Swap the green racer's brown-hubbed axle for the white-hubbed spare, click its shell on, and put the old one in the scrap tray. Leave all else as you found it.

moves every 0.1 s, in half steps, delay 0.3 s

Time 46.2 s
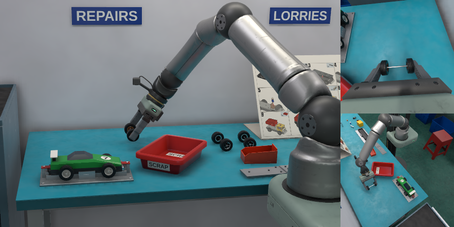C516 R474634663442580488480500598081e548538607

R568494425501514494500
R568498423499512494500
R566498424499512496500
R563498428499512496500
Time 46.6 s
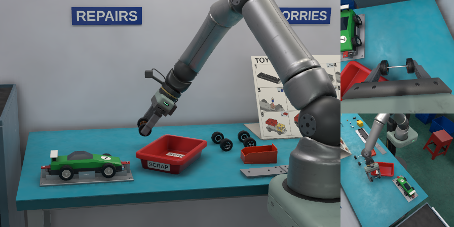C516 R486628649443582494489500599081e556521597

R558498435499510496500
R542500450499508496500
R529500469
R514500485
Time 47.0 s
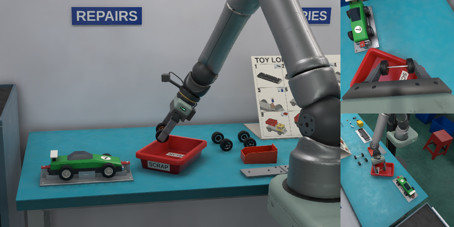C516 R500627633445584500499500600081e564510586

hold
hold
hold
R500510498
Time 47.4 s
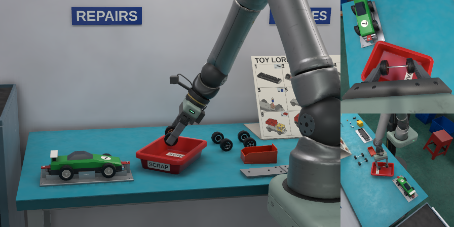C516 R506627627446584501502500600081e568505581

R498522498
R498538498
R495548497e497524539
R497546496e498524537
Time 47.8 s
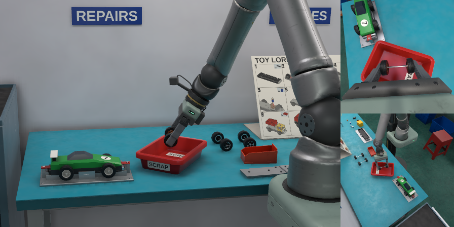C516 R505629626446584501501500600081e568506582

R500534498e497520529
R500524500e497514521
R500518500500500498522e498512514
R500510500e499506508
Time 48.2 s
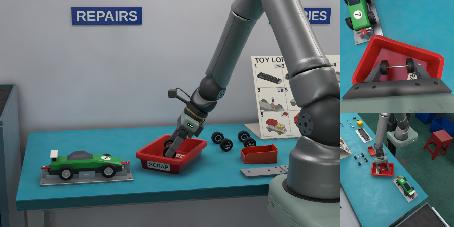C516 R505638626446584501501500600081e567511589

Re500502502
hold
hold
hold
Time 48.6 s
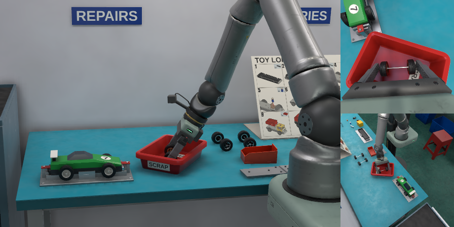C516 R505641626447585501501500600103e567513593

hold
hold
hold
R502488500
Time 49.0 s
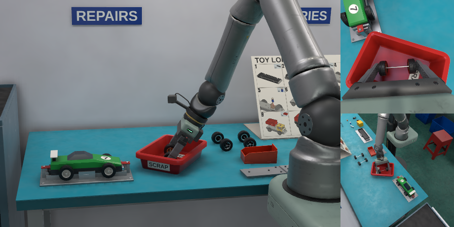C516 R505641626447585501501500600103e567513593

R506474499
R510454498
R512438500
R520424501
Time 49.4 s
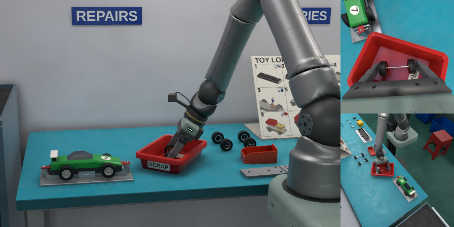C516 R505640626447585501501500600103e567512592

R524420500500500500507
R526424500
R526434500
R520452501
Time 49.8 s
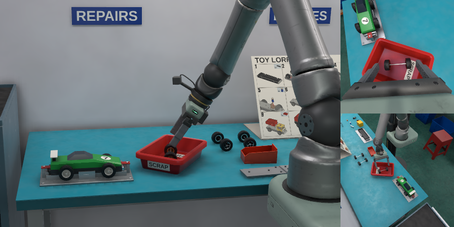C516 R509625626447585501501500600103e570505581

R514470500
R506488501
hold
hold
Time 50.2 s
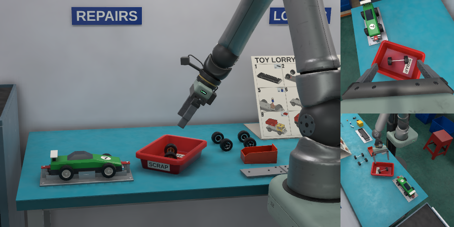C516 R514613626447585501501500600110e576499570

R500500500
hold
hold
hold
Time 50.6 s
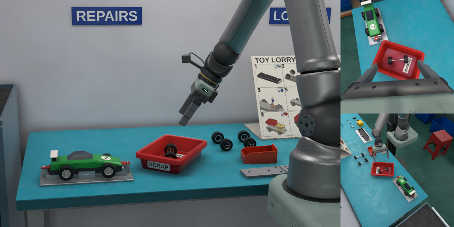C516 R514611626447585501501500600110e576498569

hold
hold
hold
hold
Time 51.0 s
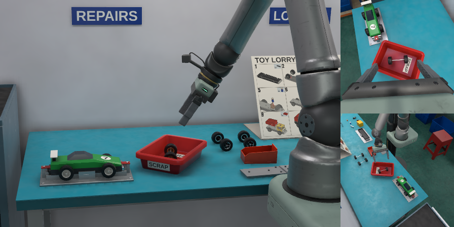C516 R514611626447585501501500600110e576498569

hold
hold
hold
hold
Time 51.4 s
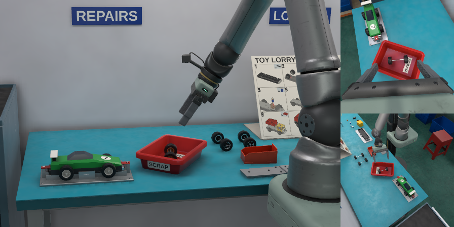C516 R514611626447585501501500600110e576498569

done
